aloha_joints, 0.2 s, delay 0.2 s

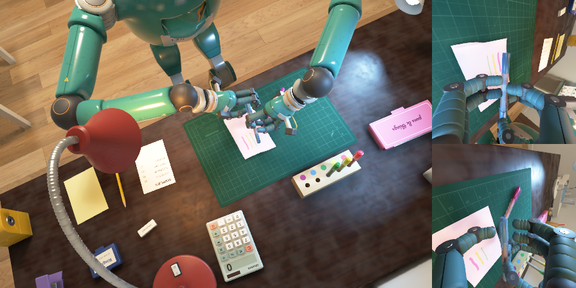R joints 104 59 -68 113 88 -41 -3, 512 54 806, 14 74 -66, 14 65 75, 25, tips 0 -21 129, 12 20 131, -12 20 131. L joints 114 59 -77 83 129 -63 116, 573 30 806, -14 -65 -74, -16 -73 67, 4, tips 0 12 128, 12 -9 130, -12 -9 130. Torso joints 295. Base. Camera 889 -132 1619, -37 5 -93, 41 90 -11
[1.982, 1.031, -1.342, 1.441, 2.257, -1.098, 2.030, 0.03, 0.000, 0.012, 0.128, 0.012, -0.009, 0.130, -0.012, -0.009, 0.130, 1.819, 1.037, -1.187, 1.967, 1.528, -0.720, -0.052, 0.19, 0.000, -0.021, 0.129, 0.012, 0.020, 0.131, -0.012, 0.020, 0.131, 0.295, 0.000, 0.000, 0.000]

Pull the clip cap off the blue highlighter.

[1.983, 1.031, -1.343, 1.441, 2.257, -1.098, 2.030, 0.00, 0.000, -0.003, 0.118, 0.012, 0.005, 0.121, -0.012, 0.005, 0.122, 1.820, 1.038, -1.182, 1.967, 1.542, -0.723, -0.053, 0.11, 0.000, -0.017, 0.129, 0.012, 0.013, 0.131, -0.012, 0.013, 0.131, 0.295, 0.000, 0.000, 0.000]
